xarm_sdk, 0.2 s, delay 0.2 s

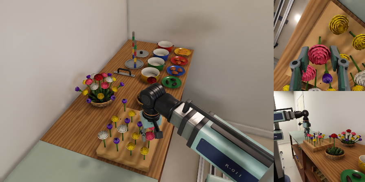R 265 456 87, 0 0 -100, -59 81 0, 41. Camera -258 335 773, 73 25 -64, 33 -94 1
arm.set_servo_cartesian([264.8, 456.1, 86.6, 180.0, -0.1, -144.1])
arm.set_gripper_position(360)

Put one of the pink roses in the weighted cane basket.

arm.set_servo_cartesian([265.0, 456.2, 86.0, 180.0, 0.0, -144.1])
arm.set_gripper_position(233)
